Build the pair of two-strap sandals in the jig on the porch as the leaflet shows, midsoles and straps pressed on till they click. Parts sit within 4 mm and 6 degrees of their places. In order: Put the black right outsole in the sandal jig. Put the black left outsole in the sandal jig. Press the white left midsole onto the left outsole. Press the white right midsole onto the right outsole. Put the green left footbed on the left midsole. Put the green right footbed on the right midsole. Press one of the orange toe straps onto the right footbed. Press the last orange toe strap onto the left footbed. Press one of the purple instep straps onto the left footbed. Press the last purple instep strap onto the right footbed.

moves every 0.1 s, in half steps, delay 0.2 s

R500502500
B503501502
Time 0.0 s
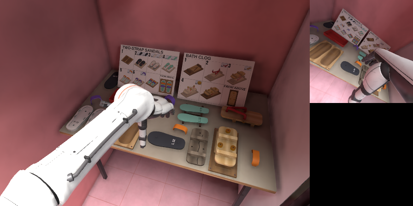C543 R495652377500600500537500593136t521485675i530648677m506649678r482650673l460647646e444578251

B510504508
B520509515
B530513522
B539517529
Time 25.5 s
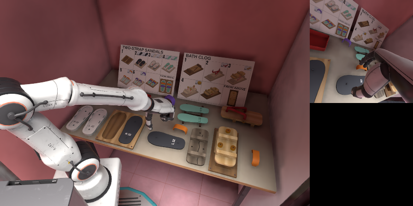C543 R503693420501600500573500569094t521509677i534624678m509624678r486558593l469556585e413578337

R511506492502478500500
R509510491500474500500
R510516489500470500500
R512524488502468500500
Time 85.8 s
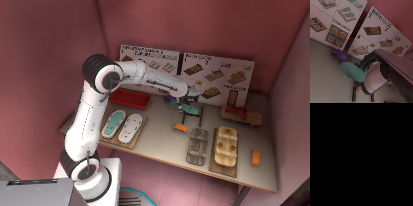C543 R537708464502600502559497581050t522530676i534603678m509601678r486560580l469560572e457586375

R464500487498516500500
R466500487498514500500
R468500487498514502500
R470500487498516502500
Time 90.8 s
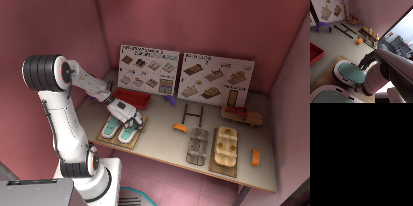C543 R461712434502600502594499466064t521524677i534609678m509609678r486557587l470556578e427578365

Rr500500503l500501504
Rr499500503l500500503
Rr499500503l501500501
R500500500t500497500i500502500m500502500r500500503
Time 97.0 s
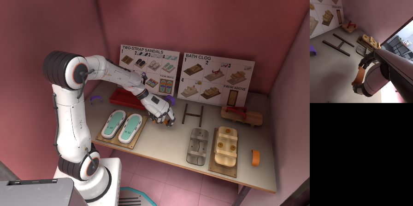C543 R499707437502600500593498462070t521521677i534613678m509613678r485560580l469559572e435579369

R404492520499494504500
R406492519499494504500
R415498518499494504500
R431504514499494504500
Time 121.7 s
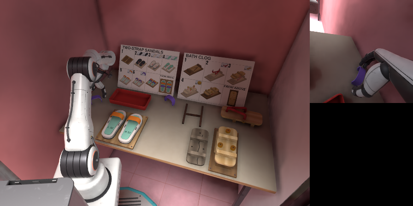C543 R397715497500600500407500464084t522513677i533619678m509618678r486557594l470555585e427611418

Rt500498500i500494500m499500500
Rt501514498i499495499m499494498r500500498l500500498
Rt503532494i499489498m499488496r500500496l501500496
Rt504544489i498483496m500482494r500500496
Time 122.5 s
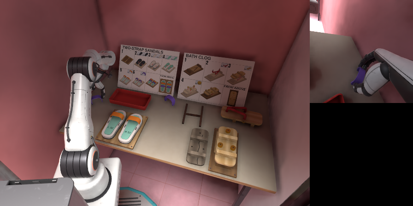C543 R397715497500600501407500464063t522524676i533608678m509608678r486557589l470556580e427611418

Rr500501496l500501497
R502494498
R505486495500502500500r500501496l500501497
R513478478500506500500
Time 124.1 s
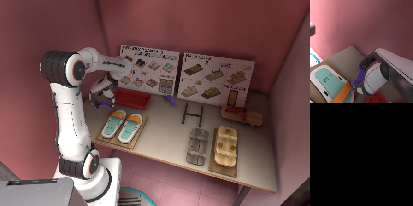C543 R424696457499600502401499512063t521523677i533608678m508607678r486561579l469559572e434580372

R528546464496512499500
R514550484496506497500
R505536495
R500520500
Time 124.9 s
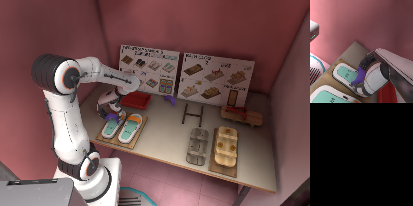C543 R434704443500600500404500529063t521523677i533608678m508607678r486561579l469559572e434578363

R502514498500502498500
R502516498
R500518498
R500520498
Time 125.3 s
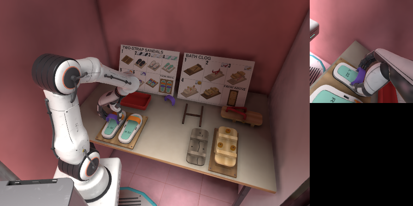C543 R435706443501600500405501530063t521523677i533608678m508607678r486561579l469559572e434578364

R500522500
R500524500
R498524498
R500528498502500498500
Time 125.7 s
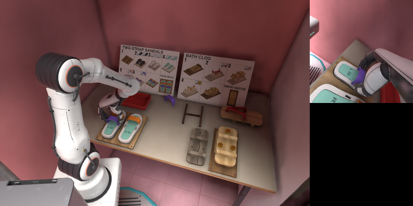C543 R435710443501600500405501530063t521523677i533607678m508607677r486561579l469559572e436579367

R500530498
R500530498
R500528498
R502518498
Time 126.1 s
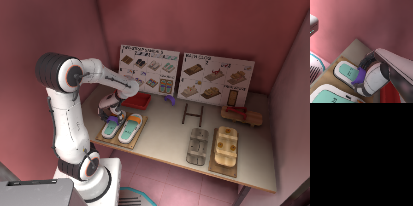C543 R435711443502600502405501531063t521522677i533607677m508607677r486561579l469559572e435578366

R502508498
R502502498
R500496500
R500496500
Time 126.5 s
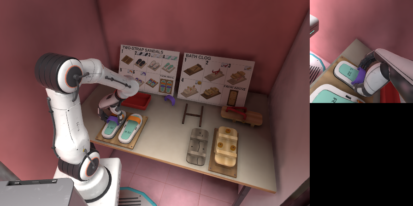C543 R435710443502600501405501530063t521523677i533607678m508607677r486561579l469559572e435579366

hold
hold
Rt503534493i499484497m500484496
R502504500t501512499i500494500m500494499
Rt500499500i500501500m500501500
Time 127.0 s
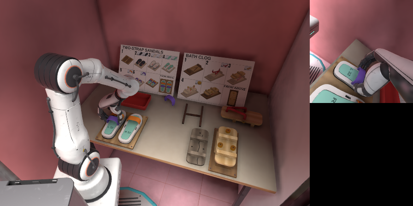C543 R435709443502600501405501530063t521523677i533607678m508607677r486561579l469559572e435578365

Rt500499500i500501500
R502502498t500498500i500502500m500502500
Rt500498500i500502500m500502500
R502502498t500494500i500505500m500505500r500499502l500499502
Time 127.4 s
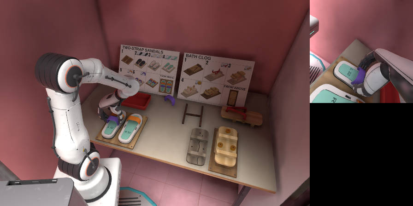C543 R435710443501600501405501530068t521520677i534609678m509609678r486561579l469559572e435579366

R504502499t500493500i500510500m500510500l500500504
Rt500496500i500508500m500508500r500497508l501497507
Rt500499500i500503500m500503500r500498505l501498504
R500502498t500501500r500498509l502496505
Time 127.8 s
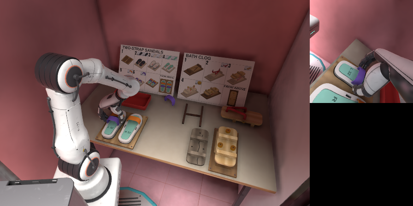C543 R436710442502600501405501530081t521514677i534617678m509617678r486560581l468559575e435579366

Ri500498500r500499507l501498504
Rr500499506
Rl500500502
R500498500r500500502l500501502
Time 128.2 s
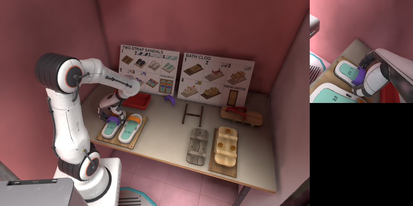C543 R436710442502600501405501530082t521515677i534618678m509618678r486557590l470555581e435578365

R500480500
R504458503
R519448511500504502500
R539452522498508502500
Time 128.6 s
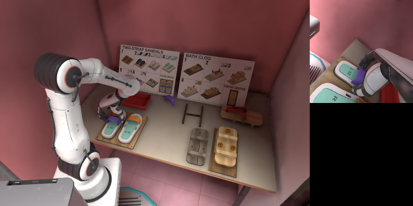C543 R436706442502600502405501530081t521515677i534617678m509618678r486557594l469555584e434578362

R565468538498512502500
R584488549498514500500
R591502552498514500500
R591504552500516500500
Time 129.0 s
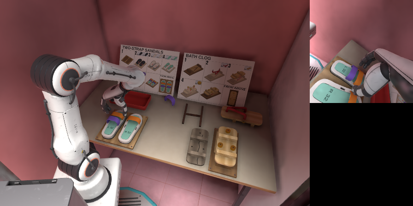C543 R447697449501600501407500537081t521515677i534617678m509618678r486557594l469555584e438579366

R593506554500516498500
R591506552500516498500
R591506552502516498500
R591506552502516498500
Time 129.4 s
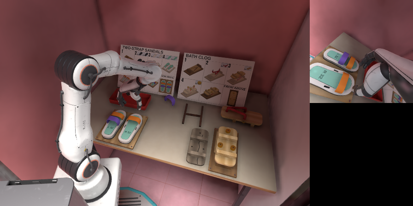C543 R467697460500600500412500547081t521515677i534617678m509618678r486557594l469555584e448584377

R591506554500516498500
R593508554502516498500
R593508552503516496500
R591508552503516496500
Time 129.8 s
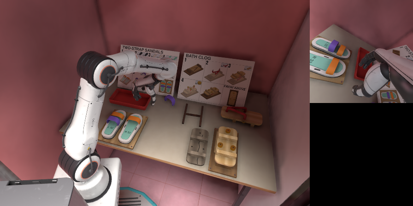C543 R487698472499600500418500557081t521515677i534617678m509618678r486557594l469555584e460592387

R589510552502516498500
R589512552502516498500
R580514546503514496500
R563516538503510496500
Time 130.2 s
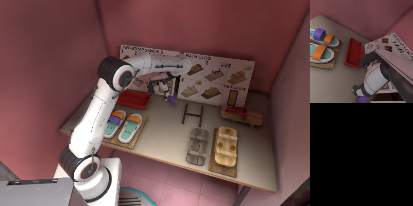C543 R507700483499600500426500567081t521515677i534617678m509618678r486557594l469555584e471604395

R543520525502508498500
R522524513
R509516505
hold
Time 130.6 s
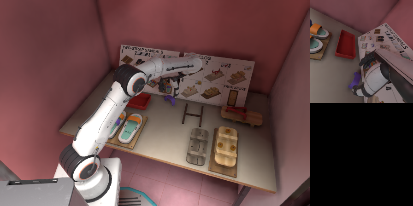C543 R519702490499600499430500572081t521515677i534617678m509618678r486557594l469555584e477612399

hold
hold
R498520500
R498538500
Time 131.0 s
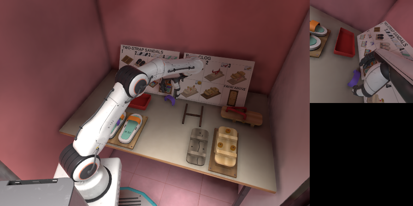C543 R520704491500600500431500572081t521515677i534617678m509618678r486557594l469555584e478613399

R498546498
R498542498
R498532500
R498522500
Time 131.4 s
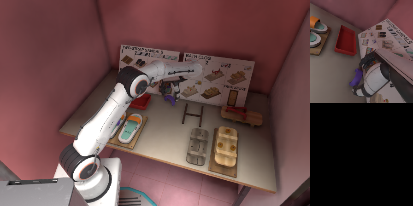C543 R520711491500600500430500572081t521515677i534617678m509618678r486557594l469555584e478615401

R500510498
R500504498
hold
hold
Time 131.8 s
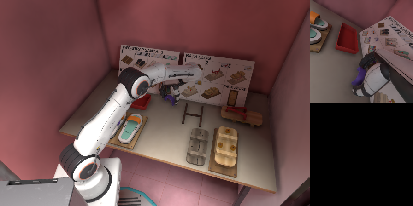C543 R520716491500600500431500572081t521515677i534617678m509618678r486557594l469555584e479616401

hold
Rt500502500i500497500m500497500
Rt500508500i500492500m500492500
Rt500512500i500488500m500488500
Rt500511500i500488500m500488500
Rt500499500i500499500m500499500
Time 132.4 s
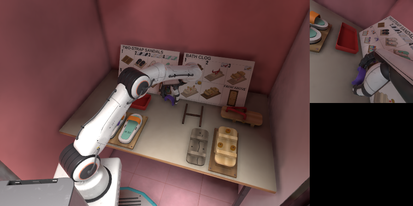C543 R520716491500600500431500572068t521521677i534610678m509611678r486557594l469555584e479616401

Rt501515498i499495499m500495498r500500498l501500499
Rt503532494i498488498m500488496r500500496l501501496
Rt504544489i498481496m500481494r500500496
Rt503541490i498480496r500500496l501501496
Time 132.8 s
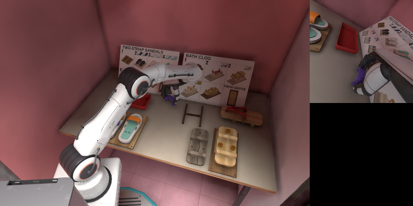C543 R520716491500600500431500572065t521523677i533609678m509609678r486557592l470556583e479616401

Rt503543489i498477496m499478494r500500496l501501497
Rr500500496l501501497
Rr500501496l500501497
Rr500501496l500501497
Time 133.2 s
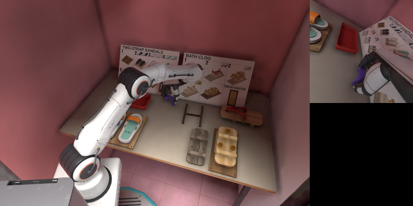C543 R520716491500600500431500572063t522524677i533608678m509608678r486557587l470557578e479616401

hold
R497494495r499501496l500501497
R491488491
R477482476500496500500
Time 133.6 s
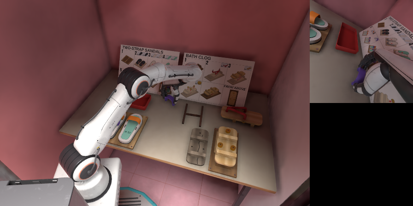C543 R520715490500600500431500572063t521523677i533608678m509608678r486558583l470558575e479615401

R461480460500490500500r500502498l500501499
R444472443500486500500
R429468431500484500500
R426468428498482500500
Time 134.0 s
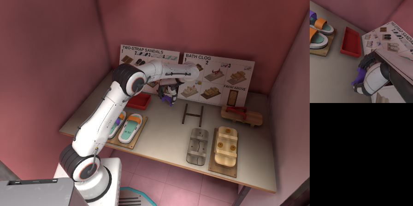C543 R512710482500600501426500567063t521523677i533608678m509608678r486560580l469560573e473606395

R424470426498482502500
R422470424497482504500
R424470426497482504500
R424472428495480503500
